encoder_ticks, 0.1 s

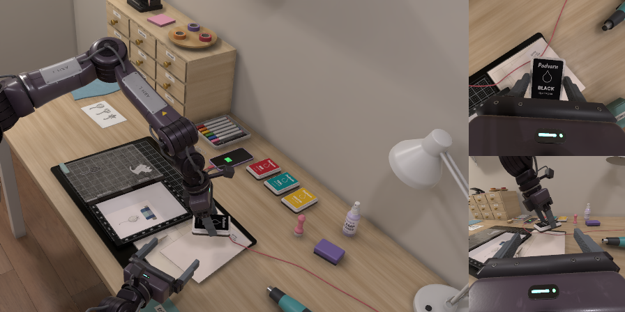R joints 18 14 -27 91 -41 6 -158, 547 95 132, 38 92 0, 92 -38 0, 110. L joints 110 42 -122 90 -59 -2 -34, 615 259 104, 35 5 -93, 15 -99 0, 70. Torso joints 642. Camera 722 -784 1104, -5 80 -60, 99 14 9
2249,2208,1736,3083,1584,2117,252,110,3304,2520,654,3070,1372,2022,1664,70,642

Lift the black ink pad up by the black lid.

2249,2208,1736,3083,1584,2117,252,110,3324,2545,650,3081,1390,2053,1558,60,642
